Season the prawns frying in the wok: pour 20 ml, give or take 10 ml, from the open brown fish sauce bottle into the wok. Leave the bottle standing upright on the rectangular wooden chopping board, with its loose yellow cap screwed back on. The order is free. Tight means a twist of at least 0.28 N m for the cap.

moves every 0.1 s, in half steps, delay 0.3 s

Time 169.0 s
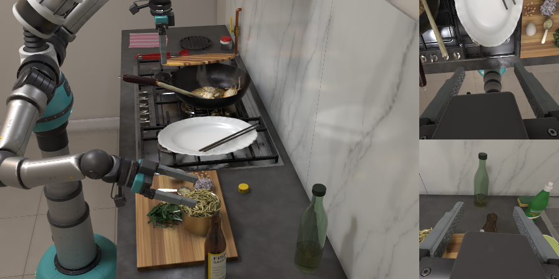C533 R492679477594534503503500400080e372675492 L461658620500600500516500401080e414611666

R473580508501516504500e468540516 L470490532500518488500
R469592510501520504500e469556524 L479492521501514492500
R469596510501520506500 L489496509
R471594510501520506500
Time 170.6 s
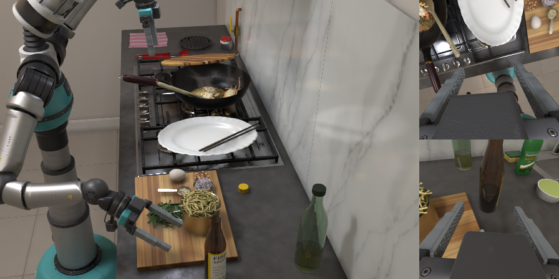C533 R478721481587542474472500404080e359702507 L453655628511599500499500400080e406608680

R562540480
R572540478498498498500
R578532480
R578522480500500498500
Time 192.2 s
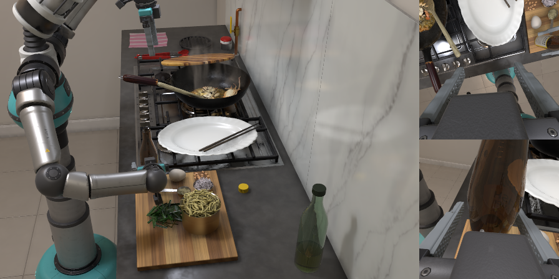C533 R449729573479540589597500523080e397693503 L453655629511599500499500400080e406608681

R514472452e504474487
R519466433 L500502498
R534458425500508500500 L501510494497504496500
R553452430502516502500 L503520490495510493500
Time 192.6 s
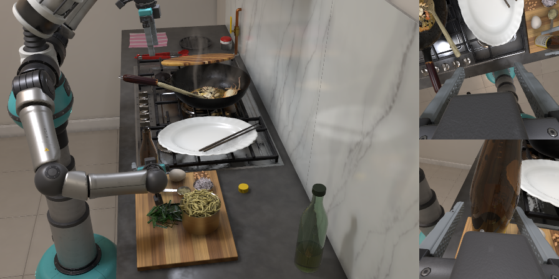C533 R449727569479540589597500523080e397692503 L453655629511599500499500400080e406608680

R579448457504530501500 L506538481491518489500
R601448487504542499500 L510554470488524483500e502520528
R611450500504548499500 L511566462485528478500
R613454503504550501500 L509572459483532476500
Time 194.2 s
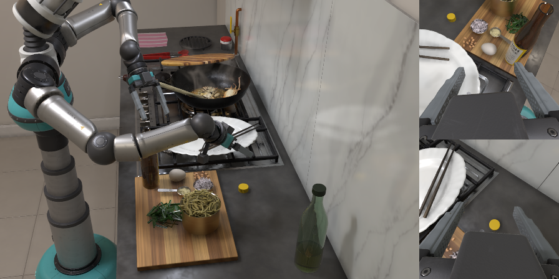C533 R524712566548571552568508427080e429679521 L454704600538571440423489437080e414640697

R489564489478514519500 L464534472492522485500
R491542493485510512500 L476522483494514489500
R495520495493506505500 L487510490497508494500
R498506498
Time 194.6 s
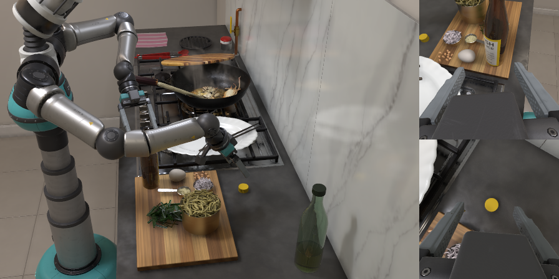C533 R522731564540588528554502416080e433680528 L443715591532559426409497458080e415659700

hold
hold
R500500500
hold
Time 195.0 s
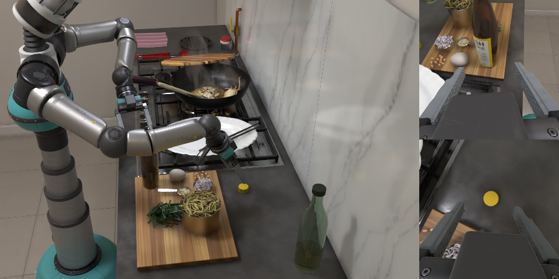C533 R521734563537590522551500414080e435681530 L441717589531556423407500463080e415664700

hold
hold
hold
hold
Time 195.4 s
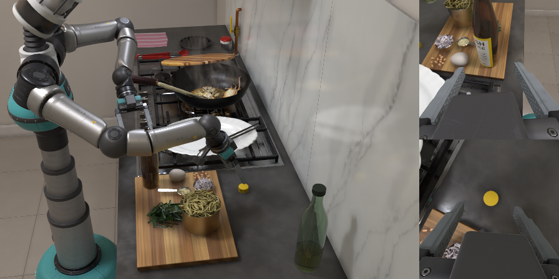C533 R521734563537590522551500414080e435681530 L441717589531556423407500463080e415664700

hold
hold
R502506502500500500474 L503508494
R504516501 L508516483
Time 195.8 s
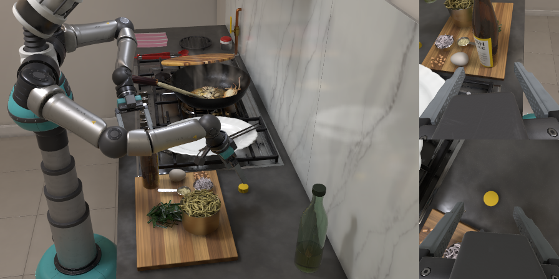C533 R521734563537590522551500414080e435681530 L441717589531556423407500463080e415664700

R508526503 L514526470e515540474
R512534502 L519534459e517556461
R513540504 L523542447e522558451
R513544504 L528544436e526550438
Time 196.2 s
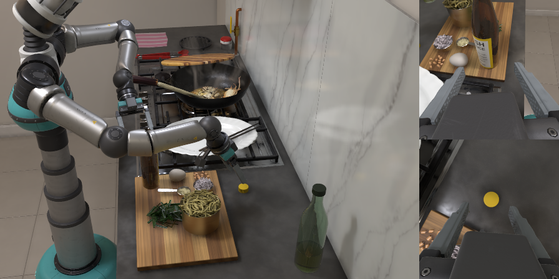C533 R522737563537590522551500414060e435681531 L442719587531556423407500463080e416666698

R513540504 L529536430e529536430
R512532502 L527522430
R508522503498500500500 L522510441
R506514501 L518502453
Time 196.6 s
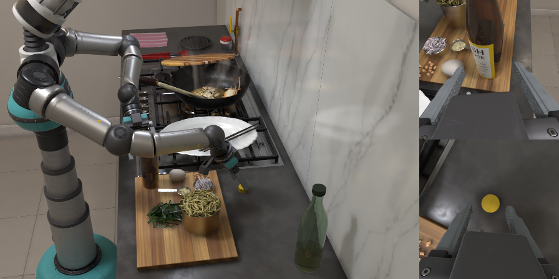C533 R525745564537590522551500414054e437684537 L447728574530556423407500463080e421677687

R502508502 L514498466
L509498477
R500500500 L504500487
L502500498
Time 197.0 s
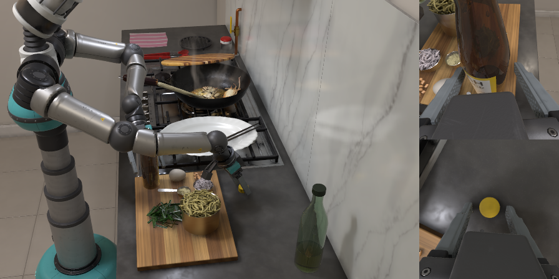C533 R526750564537590521551500414054e438684542 L452731562530556423407500463080e426680674

hold
R500500500
hold
hold
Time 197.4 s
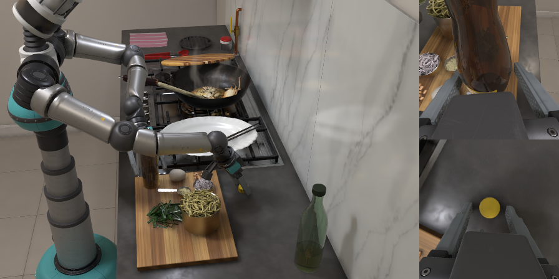C533 R526750565537590521551500414054e438684543 L453730560531556423407500463080e427680671

L500500500
hold
hold
hold
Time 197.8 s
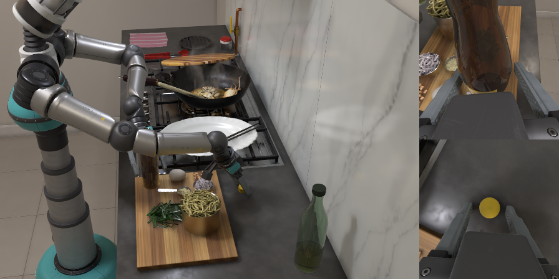C533 R526750565537590521551500414054e438684543 L453730560531556423407500463080e427680671

hold
hold
R500500500500500500460 L500500500500500500460
R500500500500500500460 L500500500500500500460
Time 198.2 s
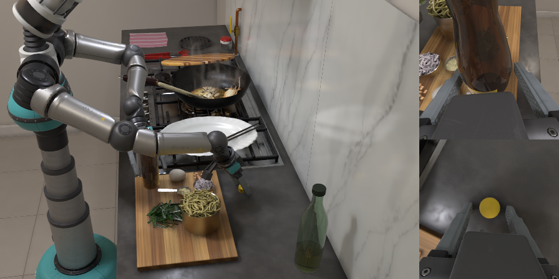C533 R526750565537590521551500414054e438684543 L453730560531556423407500463080e427680671

R500500500500500500460 L500500500500500500460
R500500500500500500460 L500500500500500500460
R500500500500500500466 L500500500500500500460
L500500498500500500490
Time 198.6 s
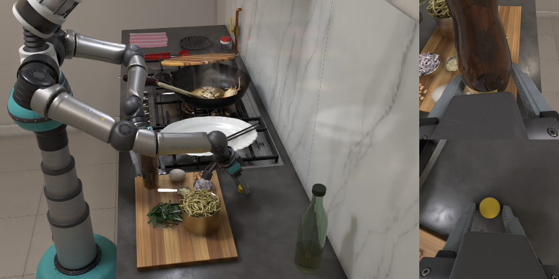C533 R526750565537590521551500414039e438684543 L453730560531556423407500463063e427680671

L500500498500500500490
R500492498 L500500498500500500490
R498480498
R491458495
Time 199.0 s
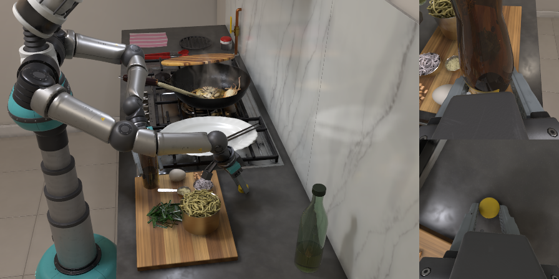C533 R526750565537590521551500414033e438684543 L453730560531556423407500463054e427680671

R487438494502498500500e492478453
R475422493502494500500
R461414495500486502500
R443416497500476502500
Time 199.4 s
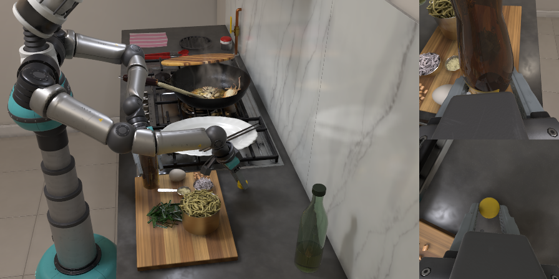C533 R525743564537590521551499414033e438683539 L453730560531556423407500463054e427680671

R430422501500468502500
R420430503500462502500
R416434505502460502500
R414436505502458502500 L500500500
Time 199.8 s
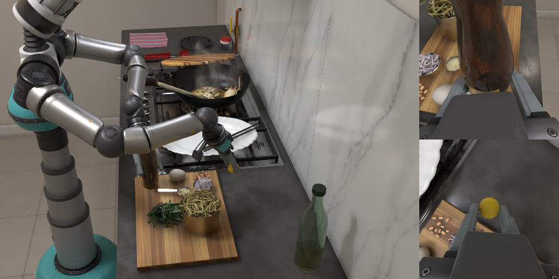C533 R516726563534590526561499421033e433678526 L453730560531556423407500463054e427680671

R414436503500458502500
R414436503500458502500
R414434505502458502500
R414434503502458502500e474470471
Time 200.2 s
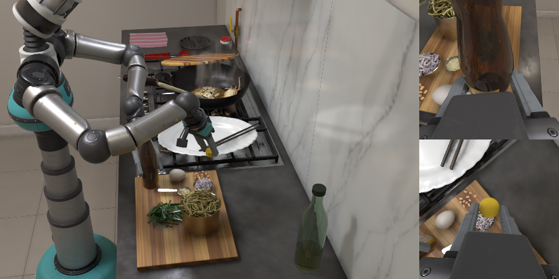C533 R497711564525590535582500442033e426673514 L453730560531556423407500463054e427680671

R414434503500458500500
R412436504500458500500
R410442504502460502500
R412454504502464502500
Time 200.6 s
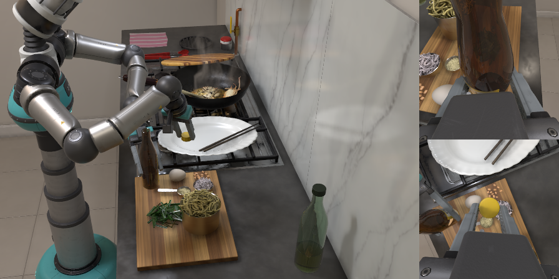C533 R479697565513590541595500469033e419668507 L453730560531556423407500463054e427680671

R416466505500470502500
R432478505500478502500
R454490504502488502500
R476498503502494502500
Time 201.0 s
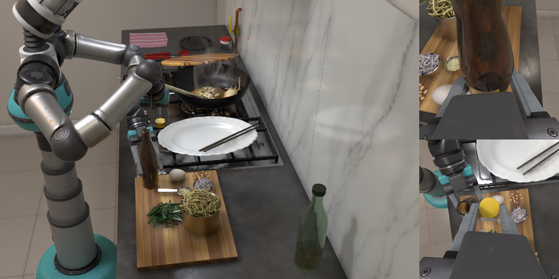C533 R459686565502590543600499497033e413663502 L453730560531556423407500463054e427680671

R490500501
hold
hold
hold
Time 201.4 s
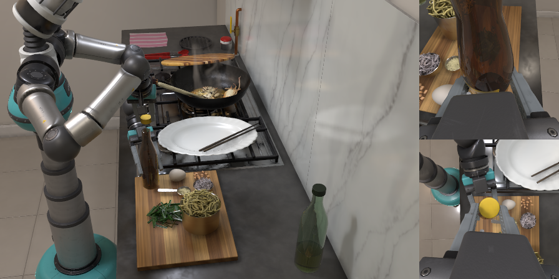C533 R450684566498590543600500505033e409662499 L453730560531556423407500463054e427680671

hold
hold
R499506496
R499514494
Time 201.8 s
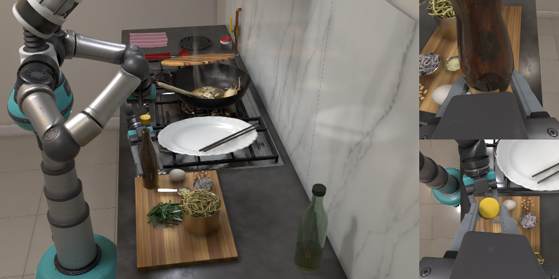C533 R450684566497590543600500505033e409662499 L453730560531556423407500463054e427680671

R499522490
R497526490
R497526492
R497526496
